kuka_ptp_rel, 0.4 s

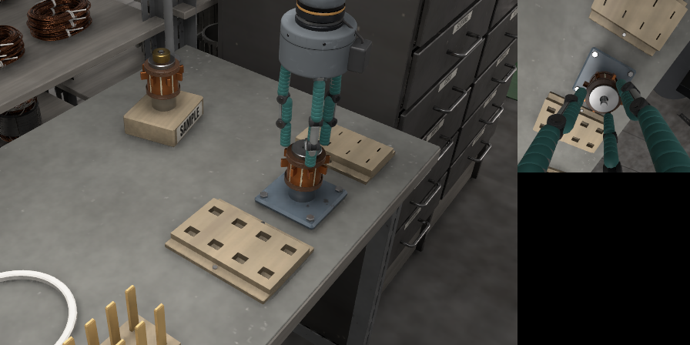R joints -9 -5 29 106 -14 53 -156, 564 108 110, -1 0 -100, -41 -91 0, 53. Torso joints 736. Camera 247 849 689, 37 -69 -62, -86 -50 4

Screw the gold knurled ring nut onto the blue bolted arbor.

PTP_REL {A1 0.08, A2 -0.12, A3 -0.85, A4 -0.50, A5 -0.47, A6 1.61, A7 -0.44}
GRIP(53.7)
